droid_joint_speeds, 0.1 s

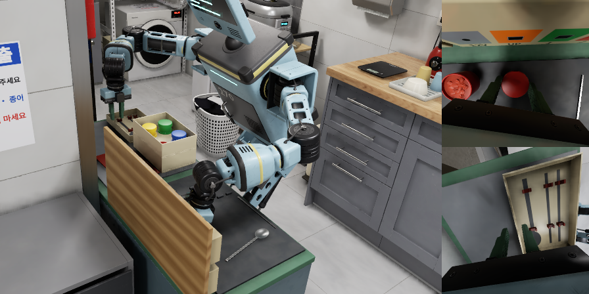R joints 126 52 -96 107 91 -86 -34, 505 -257 83, 0 0 -100, -100 0 0, 28. L joints 118 59 -96 76 90 -68 2, 611 453 24, 19 -5 -98, -26 -97 0, 54. Torso joints 327. Base. Camera 1186 1276 903, -54 -68 -49, -80 59 8

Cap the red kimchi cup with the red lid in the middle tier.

[0.00, 0.00, 0.00, 0.00, 0.00, 0.00, 0.00, 0.75, 0.00, 0.00, 0.01, 0.00, 0.00, -0.02, 0.00, 0.87, 0.000, 0.000, 0.000, 0.00]
